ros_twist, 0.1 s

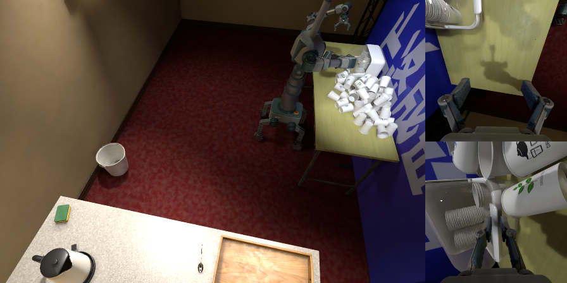R 415 208 97, 89 10 -45, -44 -4 -90, 18. L 300 495 286, 17 4 -98, -98 -11 -17, 96. Base. Camera -150 -2033 1534, -19 57 -80, 95 31 -1

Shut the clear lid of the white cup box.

right_twist: {linear: {x: -0.091, y: -0.008, z: 0.032}, angular: {x: -0.02, y: 0.20, z: -0.01}}
right_gripper: {position: 0.030}
left_twist: {linear: {x: 0.000, y: 0.000, z: 0.000}, angular: {x: 0.00, y: 0.00, z: 0.00}}
left_gripper: {position: 0.096}
cmd_vel: {linear: {x: 0.000, y: 0.000}, angular: {z: 0.00}}
